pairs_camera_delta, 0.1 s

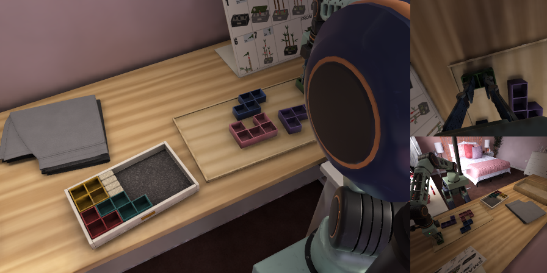R 346 -176 1253, 2 65 76, 41 69 -60, 24. Camera 876, -2 -65 -76

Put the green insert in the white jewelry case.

position x=+0 y=+0 z=+0 grip=-23
